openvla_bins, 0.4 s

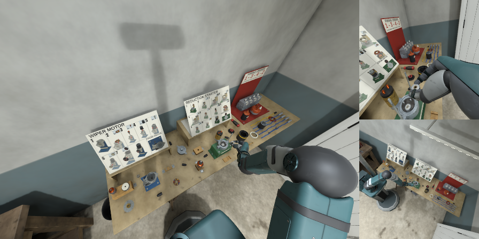R 361 156 803, -32 -12 94, 92 -30 27, 6, tips 16 31 125, 16 60 126, 7 45 63. Base. Head 62 50. Camera 961, 0 -64 -76

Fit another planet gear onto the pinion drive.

130 144 166 127 127 127 0 128 128 128 128 128 128 128 128 128 128 128 128 128 128
